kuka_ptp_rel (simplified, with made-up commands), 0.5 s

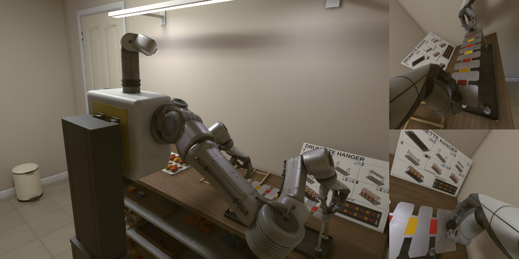R joints -19 63 15 122 41 -73 47, 445 -610 178, -1 1 -100, 88 -47 -1, 20, tips 16 32 134, 25 70 135, 7 67 135, -11 45 61. L joints 82 12 -91 112 38 -65 78, 445 -237 178, -1 1 -100, -62 78 1, 33, tips 15 -26 134, 26 -76 135, 7 -76 135, -11 -43 71. Torso joints 874. Base. Camera -482 -765 691, 73 63 -27, 66 -75 2

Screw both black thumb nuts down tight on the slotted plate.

R: PTP_REL {A1 6.33, A2 -2.63, A3 -5.12, A4 0.66, A5 -9.36, A6 -15.08, A7 18.01}
R: GRIP(23.8)
R: SET_thumb({thumb_x -0.4, thumb_y -8.4, thumb_z 1.3})
R: SET_index({index_x 0.3, index_y 4.9, index_z 0.9})
R: SET_middle({middle_x 0.0, middle_y 4.5, middle_z 0.9})
L: PTP_REL {A1 -1.76, A2 -4.77, A3 1.95, A4 -1.15, A5 -0.78, A6 -15.59, A7 15.05}
L: GRIP(19.9)
L: SET_thumb({thumb_x -0.1, thumb_y -6.2, thumb_z -1.9})
L: SET_index({index_x -1.0, index_y 4.5, index_z -1.0})
L: SET_middle({middle_x 0.0, middle_y 3.3, middle_z -1.0})
